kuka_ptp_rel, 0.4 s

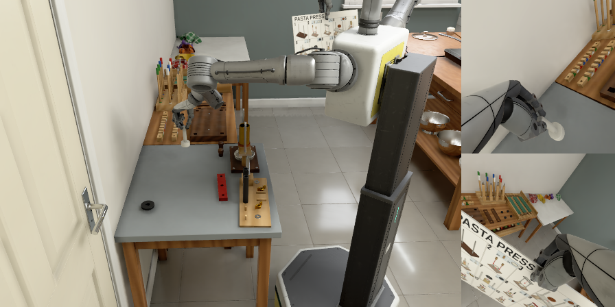R joints 24 112 -14 102 98 -76 39, 501 -624 562, -21 10 -97, 88 -41 -23, 0, tips 17 44 133, 26 56 136, 7 56 135, -11 46 60. L joints 78 44 -106 90 41 -59 112, 749 195 192, 1 0 -100, -92 -38 -1, 6, tips 16 -38 134, 26 -61 135, 6 -60 135, -11 -46 60. Torso joints 854. Base. Camera -416 1340 1007, 53 -68 -51, -79 -61 0

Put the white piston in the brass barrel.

R: PTP_REL {A1 -0.92, A2 0.34, A3 0.17, A4 0.24, A5 0.15, A6 0.82, A7 0.11}
L: PTP_REL {A1 4.13, A2 1.15, A3 2.47, A4 14.96, A5 1.86, A6 -13.26, A7 8.64}
L: GRIP(0.0)
SET_torso({t1 3.1})
